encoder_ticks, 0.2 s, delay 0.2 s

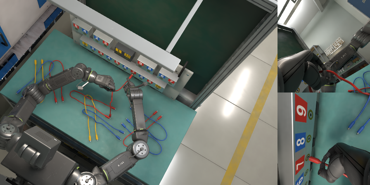R joints 72 29 -72 69 -102 52 -23, 705 -76 129, 59 78 -22, 0 -27 -96, 0, tips 15 31 91, 16 44 92, 5 38 53, -8 36 47, -18 35 43. L joints 56 19 -39 92 99 -51 -36, 542 -69 279, 10 -73 -68, -14 67 -73, 0, tips 15 -31 91, 16 -44 93, 5 -38 53, -9 -36 47, -18 -35 43. Torso joints 656. Base. Camera 18 -312 1710, 38 8 -92, 49 -86 13
2868,2377,1226,2837,882,2635,1792,0,15,31,91,16,44,92,5,38,53,-8,36,47,-18,35,43,2680,2263,1605,3091,3173,1470,1634,0,15,-31,91,16,-44,93,5,-38,53,-9,-36,47,-18,-35,43,656,0,0,2048

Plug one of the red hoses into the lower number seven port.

2878,2337,1236,2750,911,2639,1732,0,18,53,74,22,23,74,5,37,53,-8,36,47,-18,34,44,2681,2260,1605,3083,3176,1468,1629,0,17,-47,81,20,-28,80,5,-38,53,-9,-36,46,-18,-35,43,656,0,0,2048
